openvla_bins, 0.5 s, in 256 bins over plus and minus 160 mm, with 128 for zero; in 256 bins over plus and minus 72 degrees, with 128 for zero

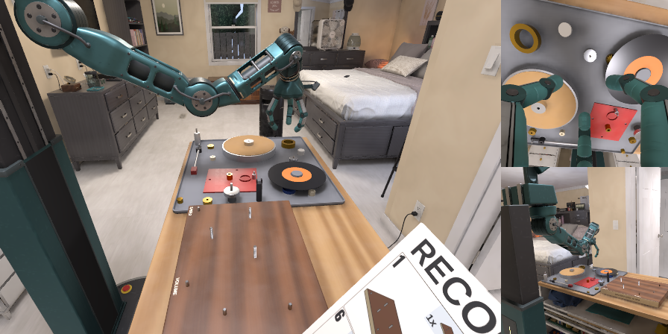R 121 -140 866, 1 88 47, -27 45 -85, 64, tips 0 -41 153, 35 20 152, -35 20 152. Base. Camera 423, -1 -88 -47

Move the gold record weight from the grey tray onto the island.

132 115 147 128 134 131 112 128 128 128 128 128 128 128 128 128 128 128 128
